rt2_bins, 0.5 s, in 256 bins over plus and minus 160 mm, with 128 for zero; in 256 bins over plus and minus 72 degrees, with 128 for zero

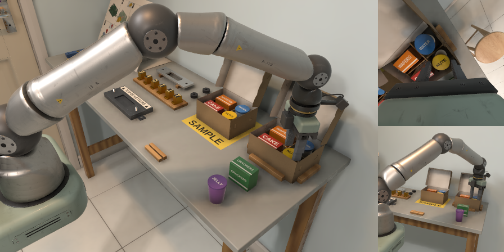R 614 -343 82, 0 0 -100, -57 -82 0, 50. Base. Camera 11 -663 610, 50 64 -59, 79 -62 0

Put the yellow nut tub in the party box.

0 85 145 185 128 128 160 46 128 128 128
